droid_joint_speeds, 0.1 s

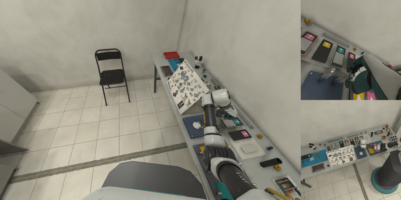R joints 30 11 69 -27 -94 82, 507 -427 164, 0 0 -100, 0 -100 0, 19, tips 15 31 124, 24 66 125, 6 64 125, -10 43 56, -22 42 51. Torso joints 443. Base. Camera 70 4 783, 65 7 -76, 10 -99 0

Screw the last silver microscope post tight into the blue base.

[-0.59, 0.41, 0.85, 1.05, 0.76, -1.73, 0.79, 0.000, 0.000, 0.000, 0.000, 0.000, 0.000, 0.000, 0.000, 0.000, 0.001, -0.013, 0.021, 0.000, 0.000, 0.000, 0.000, 0.000, 0.000, 0.00]
